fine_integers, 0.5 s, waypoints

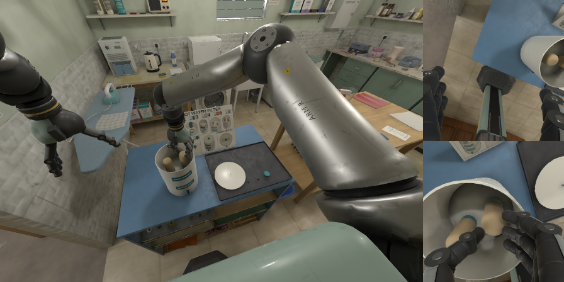R 579 -5 1110, 0 0 -100, -30 -95 0, 23, tips 0 -21 145, 23 20 147, 0 20 147, -23 20 147. L 485 261 1290, 0 1 -100, 35 -94 -1, 126, tips 0 76 145, 23 -74 147, 0 -74 147, -23 -74 147. Base. Head -16 46. Camera 134 -20 1620, 67 -19 -72, -27 -96 0
57888,-497,111046,31021,-4759,43,2313,0,-2126,14480,2303,2032,14682,0,1957,14656,-2303,2012,14663,48525,26104,129016,-30864,-5555,-18,12610,0,7574,14486,2303,-7405,14655,0,-7405,14655,-2303,-7405,14655,0,0,0,-2761,8029

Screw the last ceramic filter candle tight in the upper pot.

57885,-494,110771,29012,11967,24,2381,0,-2148,14516,2303,2029,14599,0,1993,14666,-2303,2016,14731,48512,26114,129060,-30854,-5551,-24,12610,0,7574,14486,2303,-7405,14655,0,-7405,14655,-2303,-7405,14655,-2,8,0,-2753,8031
